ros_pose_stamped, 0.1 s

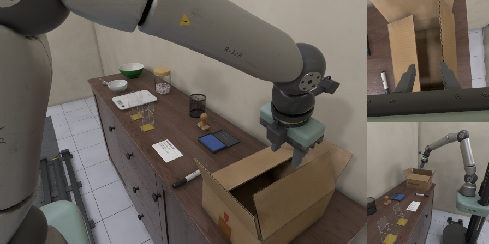R 573 -125 1039, 32 7 -94, -3 -100 -9, 45. Camera 176 -334 1363, 45 73 -52, 85 -53 -1
pose: {position: {x: 0.5729, y: -0.1249, z: 1.0394}, orientation: {x: -0.986, y: 0.021, z: -0.162, w: 0.041}}
gripper: {position: 0.0449}

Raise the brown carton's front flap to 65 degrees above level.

pose: {position: {x: 0.5761, y: -0.0953, z: 1.0142}, orientation: {x: -0.982, y: 0.029, z: -0.164, w: 0.091}}
